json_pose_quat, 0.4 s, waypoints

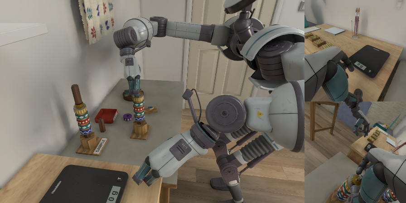R 626 178 218, -9 -1 -100, -8 100 0, 20, tips 24 30 134, 25 87 135, 9 54 93. L 545 556 183, 37 -33 -87, -66 -75 1, 36, tips 23 -19 141, 23 -97 143, 8 -54 93. Camera 516 908 605, 5 -86 -50, -100 -5 -2
{"right": {"position": [0.626, 0.178, 0.218], "rotation": [0.045, 0.042, -0.998, 0.003], "gripper": 0.020, "thumb": [0.024, 0.030, 0.134], "index": [0.025, 0.087, 0.135], "middle": [0.009, 0.054, 0.093]}, "left": {"position": [0.545, 0.556, 0.183], "rotation": [0.094, 0.905, -0.339, 0.239], "gripper": 0.036, "thumb": [0.023, -0.019, 0.141], "index": [0.023, -0.097, 0.143], "middle": [0.008, -0.054, 0.093]}}

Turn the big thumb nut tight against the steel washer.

{"right": {"position": [0.625, 0.177, 0.217], "rotation": [0.046, -0.033, -0.998, 0.000], "gripper": 0.012, "thumb": [0.024, 0.033, 0.134], "index": [0.026, 0.080, 0.135], "middle": [0.009, 0.054, 0.092]}, "left": {"position": [0.544, 0.556, 0.183], "index": [0.023, -0.098, 0.144], "middle": [0.008, -0.055, 0.093]}}
